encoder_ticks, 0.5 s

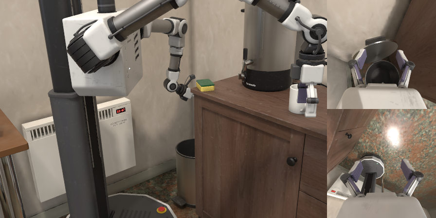R joints 125 0 67 0 -58 0, 679 -248 940, 0 0 -100, 0 -100 0, 96. L joints 82 67 95 -40 70 2, 340 681 633, 76 38 -52, 46 -89 2, 78. Torso joints 599. Camera 450 -1175 1301, -17 92 -36, 99 16 -5
3469,2050,2811,2047,1391,2047,96,2980,2805,3129,1589,2844,2068,78,599

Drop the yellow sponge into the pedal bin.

3469,2049,2810,2048,1390,2047,96,3176,2851,3397,1935,2926,1807,86,599
